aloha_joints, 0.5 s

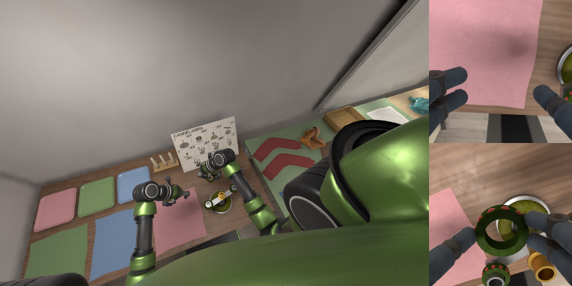R joints -11 -15 115 34 -82 118, 380 -104 218, 0 -3 -100, -28 -96 3, 45, tips 0 -31 145, 12 31 147, -12 31 147. L joints -14 -20 120 40 -91 105, 323 88 227, 0 -1 -100, -4 -100 1, 61, tips 0 40 145, 12 -39 146, -12 -38 146. Torso joints 808. Base. Head -20 58. Camera 96 -24 1039, 50 -18 -85, -34 -94 0
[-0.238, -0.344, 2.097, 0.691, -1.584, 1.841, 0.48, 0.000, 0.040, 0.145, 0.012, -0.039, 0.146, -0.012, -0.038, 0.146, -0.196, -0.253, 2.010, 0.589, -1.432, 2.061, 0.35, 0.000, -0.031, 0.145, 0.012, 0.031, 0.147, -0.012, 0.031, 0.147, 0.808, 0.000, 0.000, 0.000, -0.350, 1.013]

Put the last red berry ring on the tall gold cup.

[-0.051, -0.186, 1.993, 0.642, -1.522, 2.010, 0.48, 0.000, 0.040, 0.145, 0.012, -0.039, 0.146, -0.012, -0.038, 0.146, -0.188, -0.550, 2.197, 0.535, -1.231, 2.179, 0.24, 0.000, -0.020, 0.143, 0.012, 0.021, 0.145, -0.012, 0.022, 0.145, 0.808, 0.000, 0.000, 0.000, -0.352, 1.013]
